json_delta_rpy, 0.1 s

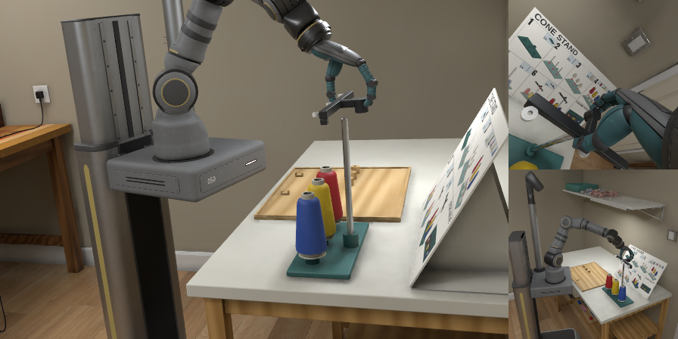R 553 -77 1057, 5 -2 -100, 100 6 5, 55, tips 13 6 105, 18 73 105, 2 75 105. Base. Camera 1057 -1073 1246, -57 78 -26, 82 57 -9

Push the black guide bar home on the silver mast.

{"arm": {"position": {"x": 4.0, "y": -0.2, "z": -3.0}, "rotation": {"roll": 0.1, "pitch": -0.2, "yaw": 0.0}, "grip": 0.50}}
